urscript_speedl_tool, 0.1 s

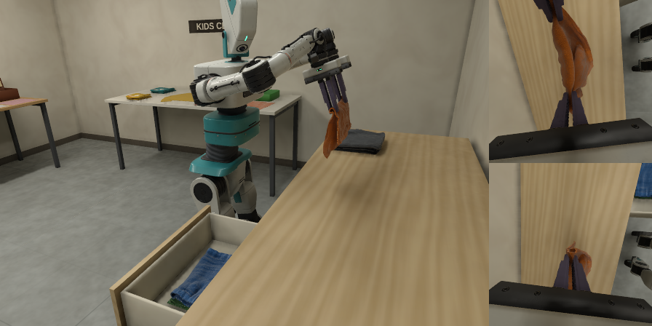R 316 280 1230, 31 94 -15, -83 34 43, 8. L 394 281 1393, 31 94 -15, -84 34 43, 8. Base. Camera 1436, -1 36 93, 100 3 0

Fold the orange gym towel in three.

speedl(in_tool([-0.006, 0.083, -0.003, -0.14, -0.04, -0.04]), a=5) # right
rq_move(243) # right
speedl(in_tool([-0.001, 0.087, -0.004, -0.13, 0.00, -0.06]), a=5) # left
rq_move(242) # left
set_base([0.000, 0.000, 0.00])
